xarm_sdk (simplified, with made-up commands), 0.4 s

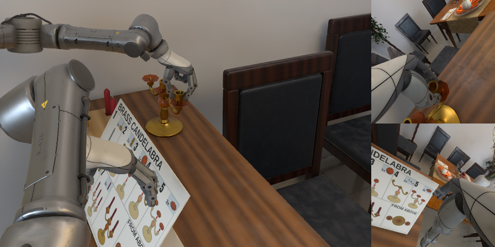R 511 -137 289, 1 0 -100, 100 0 1, 104, tips 9 -10 133, 25 112 135, 7 113 135, -11 113 131. L 768 419 179, -1 1 -100, -98 19 1, 24, tips 15 -30 134, 26 -71 136, 7 -71 135, -11 -45 62. Base. Camera 481 -720 806, 22 82 -53, 97 -25 2
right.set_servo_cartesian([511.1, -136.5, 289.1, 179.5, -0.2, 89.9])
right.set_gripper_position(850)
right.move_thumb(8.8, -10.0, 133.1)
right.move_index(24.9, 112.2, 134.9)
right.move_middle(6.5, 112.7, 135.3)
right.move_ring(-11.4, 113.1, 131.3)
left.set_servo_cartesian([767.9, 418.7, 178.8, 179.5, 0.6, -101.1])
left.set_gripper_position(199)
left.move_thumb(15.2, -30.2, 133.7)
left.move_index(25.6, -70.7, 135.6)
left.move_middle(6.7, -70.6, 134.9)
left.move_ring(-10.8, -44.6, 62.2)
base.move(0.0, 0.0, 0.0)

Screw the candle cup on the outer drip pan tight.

right.set_servo_cartesian([511.6, -136.8, 288.8, 179.5, -0.1, 89.9])
left.set_servo_cartesian([768.7, 417.9, 178.0, 180.0, 0.1, -137.3])
left.set_gripper_position(78)
left.move_thumb(15.2, -37.3, 132.0)
left.move_index(24.7, -65.4, 134.3)
left.move_middle(6.7, -65.8, 133.2)
left.move_ring(-10.8, -46.6, 60.7)
base.move(-0.1, 0.0, 0.0)
